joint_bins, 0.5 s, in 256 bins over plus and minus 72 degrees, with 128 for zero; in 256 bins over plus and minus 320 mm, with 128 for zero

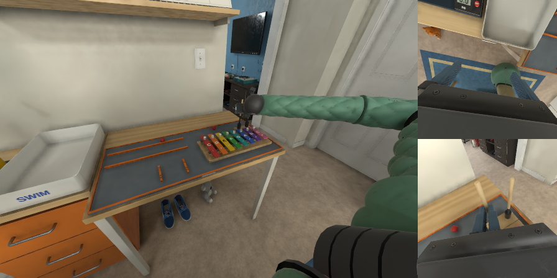R joints 122 78 -123 124 -145 66 -98, 760 -517 905, 80 -33 -50, -38 -93 0, 7. L joints 154 72 -131 113 114 -103 37, 590 484 1071, 0 0 -100, 0 -100 0, 110. Torso joints 447. Base. Head -24 34. Camera 139 -36 1225, 76 -33 -56, -40 -92 0

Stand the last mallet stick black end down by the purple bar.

126 128 128 128 126 127 130 0 128 128 128 128 128 128 128 255 128 128 128 128 128 128
